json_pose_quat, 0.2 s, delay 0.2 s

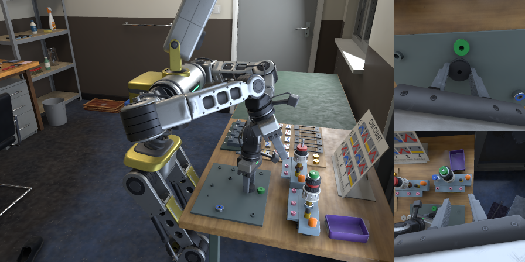R 448 -252 279, 45 12 -88, 26 -97 0, 38. L 341 -80 23, 0 0 -100, -23 -97 0, 40. Base. Camera 472 -1044 703, -29 86 -43, 95 32 -2
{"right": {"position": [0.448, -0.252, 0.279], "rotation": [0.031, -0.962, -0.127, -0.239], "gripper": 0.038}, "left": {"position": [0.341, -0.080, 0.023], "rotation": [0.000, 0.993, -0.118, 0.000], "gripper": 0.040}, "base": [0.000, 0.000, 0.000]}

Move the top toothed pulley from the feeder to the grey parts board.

{"right": {"position": [0.447, -0.252, 0.279]}, "left": {"gripper": 0.053}}
